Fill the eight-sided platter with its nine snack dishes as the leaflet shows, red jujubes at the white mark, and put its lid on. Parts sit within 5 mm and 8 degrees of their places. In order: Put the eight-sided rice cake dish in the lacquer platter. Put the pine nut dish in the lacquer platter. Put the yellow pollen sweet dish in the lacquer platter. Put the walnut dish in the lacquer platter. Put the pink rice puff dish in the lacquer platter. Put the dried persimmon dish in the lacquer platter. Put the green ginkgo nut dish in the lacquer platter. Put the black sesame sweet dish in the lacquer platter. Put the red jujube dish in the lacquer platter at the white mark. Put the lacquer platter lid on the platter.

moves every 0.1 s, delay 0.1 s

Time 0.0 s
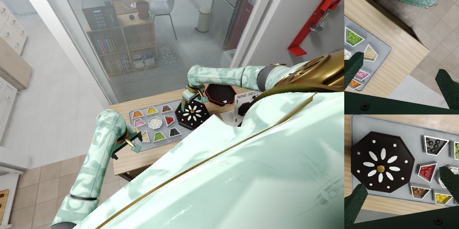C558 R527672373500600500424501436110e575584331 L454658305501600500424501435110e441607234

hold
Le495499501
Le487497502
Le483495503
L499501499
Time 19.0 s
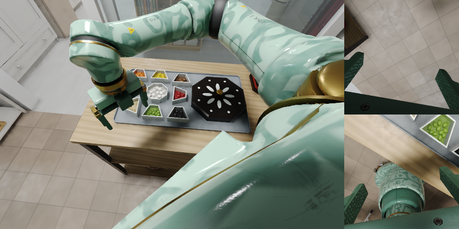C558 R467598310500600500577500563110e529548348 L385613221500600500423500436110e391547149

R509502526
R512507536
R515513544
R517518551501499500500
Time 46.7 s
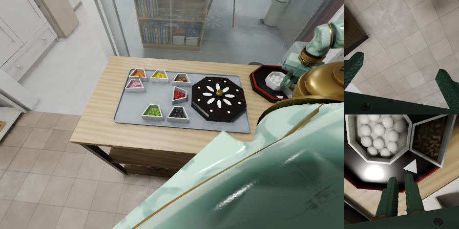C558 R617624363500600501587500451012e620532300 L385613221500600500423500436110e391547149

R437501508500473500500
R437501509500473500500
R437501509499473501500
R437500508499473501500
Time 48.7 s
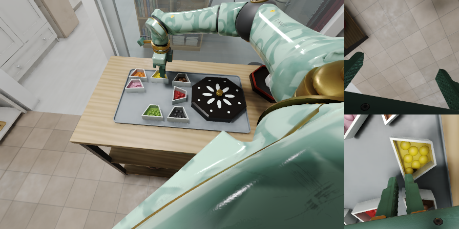C558 R488625381500600499515501599012e550551349 L385613221500600500423500436110e391548149

R495502501501497501500
hold
hold
hold
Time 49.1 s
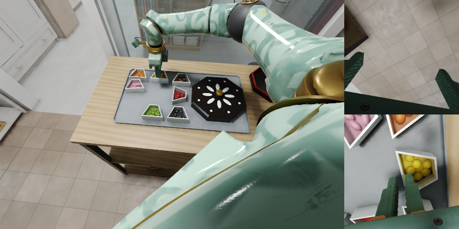C558 R484626381500600500510500600012e546552349 L385613221500600500423500436110e391548149

R501505501500501500500
R501510501
R501513501
R501514500
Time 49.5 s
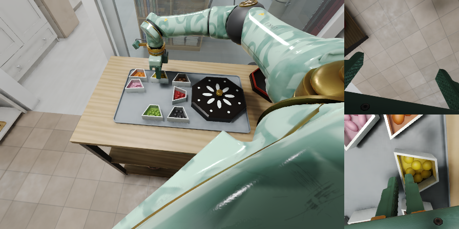C558 R484629382500600500510500599012e546553349 L385613221500600500423500436110e391548149

R500510500
R500506500
R500503500
hold
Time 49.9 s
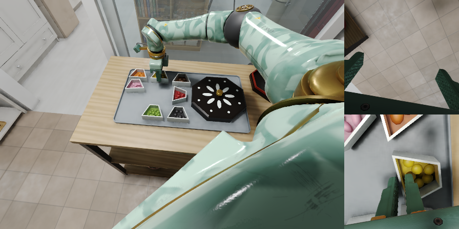C558 R485632382500600500510500599012e545555348 L385613221500600500423500436110e391548149

hold
R500500499500500500488
hold
hold
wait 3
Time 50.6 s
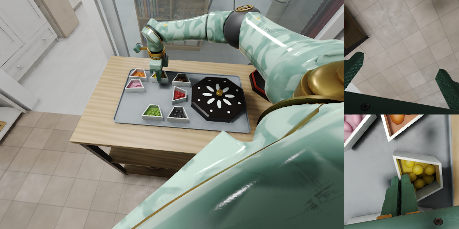C558 R484633382500600500510500599002e545555348 L385613221500600500423500436110e391548149

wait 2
R501497500
R501492500
R500486500
R500483500
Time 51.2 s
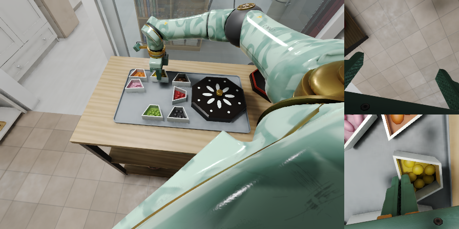C558 R485631382500600500510500599002e545555348 L385613221500600500423500436110e391548149

R502481500500501500500
R505481500500502500500
R512484501500506500500
R521489503500512500500
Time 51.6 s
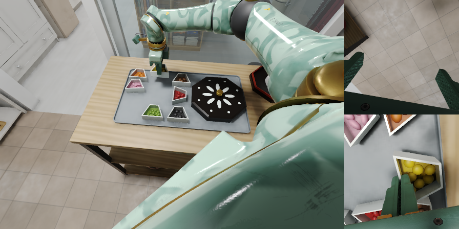C558 R485623382500600500512500599002e548550349 L385613221500600500423500436110e391548149

R533494505500518500500
R544498506500523500500
R554501507500529500500
R561501509500533499500
